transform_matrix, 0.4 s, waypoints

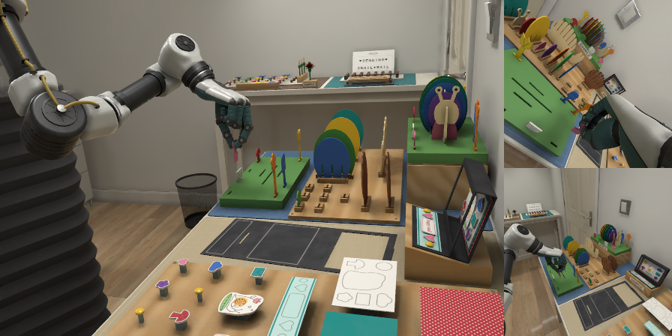R 331 -489 126, -18 -19 -97, 50 -86 7, 0, tips 15 40 124, 25 52 125, 5 53 125, -10 43 56, -22 42 51. Base. Camera -284 -1228 383, 63 71 -31, 73 -68 -9
matrix: 0.844 0.504 -0.183 0.331 0.473 -0.861 -0.188 -0.489 -0.252 0.072 -0.965 0.126; gripper: 0.000; thumb: 0.015 0.040 0.124; index: 0.025 0.052 0.125; middle: 0.005 0.053 0.125; ring: -0.010 0.043 0.056; little: -0.022 0.042 0.051
base: 0.000 0.000 0.000

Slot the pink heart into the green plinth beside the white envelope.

matrix: 0.842 0.504 -0.192 0.313 0.471 -0.861 -0.191 -0.475 -0.261 0.070 -0.963 0.067; thumb: 0.018 0.060 0.115; index: 0.021 0.042 0.121; middle: 0.005 0.044 0.120; little: -0.021 0.041 0.051
